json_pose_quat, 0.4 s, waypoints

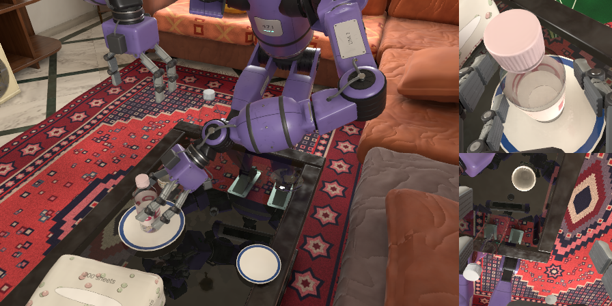R 605 -145 318, 0 0 -100, 0 -100 0, 128. L 749 -77 87, 64 -51 -57, -63 -78 0, 86. Camera 1201 348 723, -71 -31 -63, -40 91 0
{"right": {"position": [0.605, -0.145, 0.318], "rotation": [0.000, -1.000, 0.000, 0.000], "gripper": 0.128}, "left": {"position": [0.749, -0.077, 0.087], "rotation": [0.153, 0.836, -0.296, 0.436], "gripper": 0.086}}

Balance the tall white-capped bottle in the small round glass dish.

{"left": {"position": [0.689, -0.028, 0.119], "rotation": [0.165, 0.828, -0.312, 0.436], "gripper": 0.088}}
